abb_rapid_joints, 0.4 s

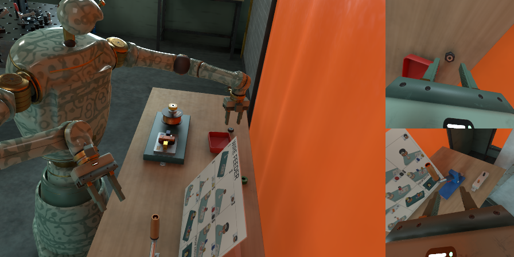R joints 87 68 -77 130 64 -97 -71, 553 -328 217, 78 -21 -59, -27 -96 -1, 48. L joints 76 53 -60 57 109 -110 -11, 569 499 65, 0 -1 -100, 73 68 -1, 48. Torso joints 271. Base. Camera 1006 -821 886, -37 76 -54, 87 49 9
T_ROB_R: MoveAbsJ [87.4,68.1,-77.3,129.5,63.6,-97.0,-71.1], vmax, fine, tool0;
T_ROB_R: g_MoveTo 47.5;
T_ROB_L: MoveAbsJ [76.3,53.2,-60.3,57.5,109.0,-110.2,-11.1], vmax, fine, tool0;
T_ROB_L: g_MoveTo 47.7;
Set_torso [271.4];
Set_base [0.0,0.0,0.0];

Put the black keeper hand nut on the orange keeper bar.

T_ROB_L: MoveAbsJ [72.8,51.4,-60.1,54.3,105.3,-104.4,-12.8], vmax, fine, tool0;
